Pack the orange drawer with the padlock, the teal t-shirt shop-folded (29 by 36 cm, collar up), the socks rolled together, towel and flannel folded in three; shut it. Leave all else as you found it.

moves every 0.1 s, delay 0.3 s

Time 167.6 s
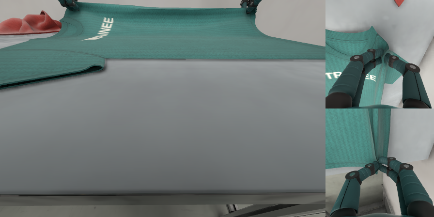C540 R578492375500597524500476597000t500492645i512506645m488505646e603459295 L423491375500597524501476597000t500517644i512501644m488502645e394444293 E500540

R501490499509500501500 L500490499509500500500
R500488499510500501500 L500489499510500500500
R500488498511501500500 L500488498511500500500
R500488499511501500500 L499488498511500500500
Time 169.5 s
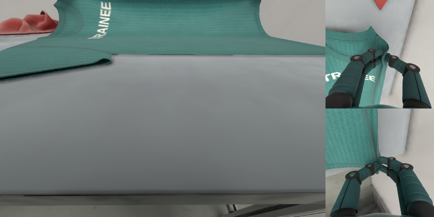C540 R578481375500585552501448585000t500492645i512506645m488505646e614460286 L423481375500585553500447585000t500517644i512501644m488502645e382442282 E500540

R500476500e495486500 L499475500e502487500
R501474500e495483500 L499475500e503484500
R500477500e496482499 L500477500e502483499
R500480500501500500500e497483498 L500480500e502484499
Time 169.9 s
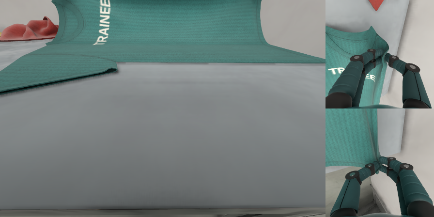C540 R578478374500585553501447585000t500492645i512506645m488505646e612463286 L423478374500584554500446584000t500517644i512501644m488502645e383446281 E500540

R500479500e497482498 L500478500501500500500e502482498
R500481499e496483498 L500481500e502482497
R500480499e496481497 L500481499e503482497
R500477500e495478497 L500477500e504479497
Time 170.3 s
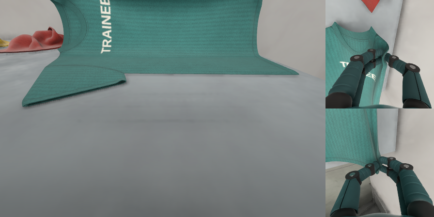C540 R578477373500584554501446584000t500492645i512506645m488505646e611462284 L423477373500584554500446584000t500517644i512501644m488502645e384446280 E500540

R501477500e495478496 L500477500e504479497
R500480499e495480495 L500480499501500500500e504480496
R500480499501500500500e494480495 L500479499e505480495
R500478500e492478494 L499478500e507478495
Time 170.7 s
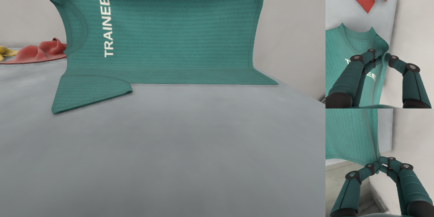C540 R578478371500584554501446584000t500492645i512506645m488505646e608465281 L423478372500584554500446584000t500517644i512501644m488502645e386449277 E500540

R500479500e490477493 L499480500e509477495
R500482500e488477493 L500482500e510478494
R500488500499500500500e486479492 L500487500499499500500e513481494
R500495501498500500500e483482491 L500495501e516485494
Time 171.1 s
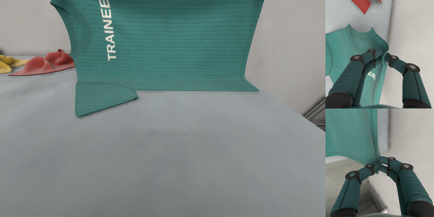C540 R578480370500584555501445584000t500492645i512506645m488505646e605466278 L423481370500584555500445584000t500517644i512501644m488502645e388450273 E500540

R500504502498500500500e485492495 L500504502498500500500e512493497
R500509501e492502499 L500509502
hold
hold
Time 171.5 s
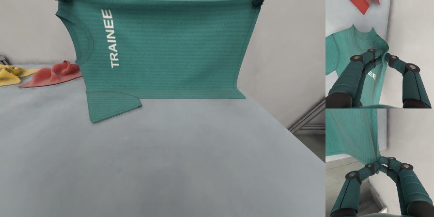C540 R578491370500585553501447585000t500492645i512506645m488505646e598470274 L423491370500585553500447585000t500517644i512501644m488502645e395455271 E500540

hold
hold
R500498500
hold
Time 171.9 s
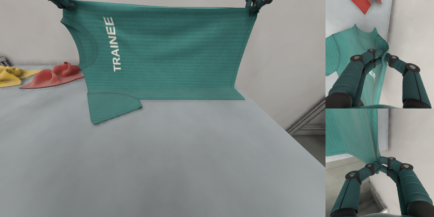C540 R578491370500585553501447585000t500492645i512506645m488505646e598472274 L423491370499585553500447585000t500517644i512501644m488502645e395456271 E500540

hold
E500491
E500467
E500437
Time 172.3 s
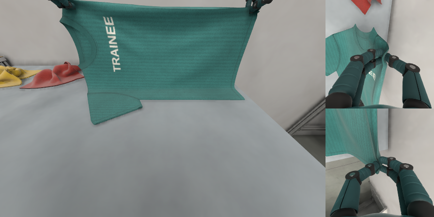C540 R578491370500585553501447585000t500492645i512506645m488505646e598472274 L423491370499585553500447585000t500517644i512501644m488502645e395456271 E500540

E500415
E500412
E500432
hold
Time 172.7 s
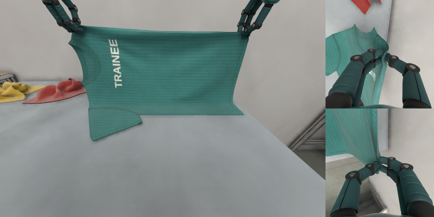C528 R578497368500585553501447585000t500492645i512506645m488505646e598477272 L423497368500585553500447585000t500517644i512501644m488502645e395461269 E500528

hold
hold
hold
hold
